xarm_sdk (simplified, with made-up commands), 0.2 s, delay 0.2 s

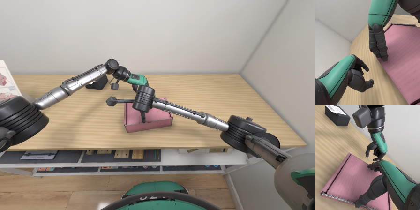R 450 31 88, 6 1 -100, 100 0 6, 96, tips 16 -16 122, 21 105 124, 4 106 125, -13 107 122, -28 103 103. L 588 36 72, 14 -14 -98, -1 99 -15, 17, tips 15 -25 124, 15 -69 126, 6 -43 74, -10 -40 66, -22 -39 60. Base. Head -4 43. Camera 119 -6 486, 67 -6 -74, -8 -100 1
right.set_servo_cartesian([450.4, 31.5, 87.9, 176.3, -0.3, 90.2])
right.set_gripper_position(850)
right.move_thumb(16.0, -16.3, 121.6)
right.move_index(20.8, 105.0, 124.4)
right.move_middle(4.1, 106.4, 125.5)
right.move_ring(-12.7, 106.9, 121.6)
right.move_little(-27.8, 102.8, 103.1)
left.set_servo_cartesian([587.8, 35.8, 72.1, -171.4, 7.8, -178.1])
left.set_gripper_position(148)
left.move_thumb(15.1, -24.7, 124.1)
left.move_index(14.7, -69.3, 125.6)
left.move_middle(6.3, -43.4, 73.9)
left.move_ring(-10.1, -40.0, 65.9)
left.move_little(-21.5, -38.6, 59.8)
base.move(0.0, 0.0, 0.0)
head.move(-4.4, 43.2)

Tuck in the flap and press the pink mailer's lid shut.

right.set_servo_cartesian([449.1, 31.6, 83.6, 181.8, -0.3, 90.2])
right.move_thumb(15.8, -11.7, 123.2)
right.move_index(20.8, 106.2, 124.3)
right.move_middle(4.2, 106.3, 125.4)
right.move_ring(-12.6, 106.3, 121.6)
right.move_little(-28.0, 104.4, 102.6)
left.set_servo_cartesian([587.9, 35.9, 72.0, -171.4, 7.8, -178.1])
left.move_thumb(14.9, -25.2, 124.1)
left.move_index(14.5, -69.1, 125.5)
left.move_middle(6.2, -43.8, 73.2)
left.move_ring(-10.2, -39.9, 66.0)
left.move_little(-20.8, -38.8, 59.3)
head.move(-4.3, 43.1)
